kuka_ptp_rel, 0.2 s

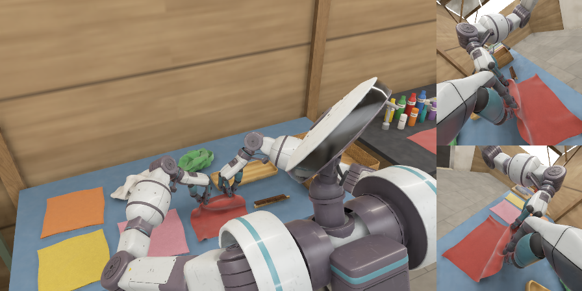R joints 76 32 -55 86 89 -73 -50, 734 -36 894, -1 7 -100, 0 100 7, 0, tips 20 51 154, 31 64 155, 6 62 154. L joints 70 34 -45 86 91 -76 -56, 735 89 895, -1 -14 -99, 0 99 -14, 0, tips 20 -49 153, 35 -61 154, 3 -61 155. Torso joints 481. Base. Camera -342 420 1898, 78 -30 -55, -38 -92 -4

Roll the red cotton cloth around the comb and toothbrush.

R: PTP_REL {A1 0.73, A2 -1.40, A3 -0.96, A4 -4.28, A5 0.63, A6 0.72, A7 -2.93}
R: GRIP(0.2)
L: PTP_REL {A1 0.69, A2 -1.73, A3 -0.31, A4 -4.35, A5 -0.16, A6 0.05, A7 -2.83}
